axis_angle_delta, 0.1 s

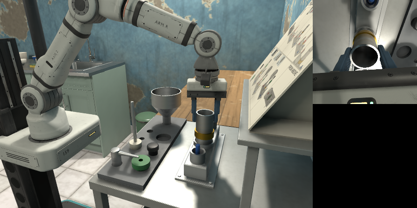R 675 65 144, 0 0 -100, -97 -22 0, 54. Camera 774 -539 417, -37 86 -35, 92 38 -4

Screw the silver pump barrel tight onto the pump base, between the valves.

position: 0.1 -0.1 0.0; rotation: 0.00 0.00 -1.00 29.0; gripper: 4.7
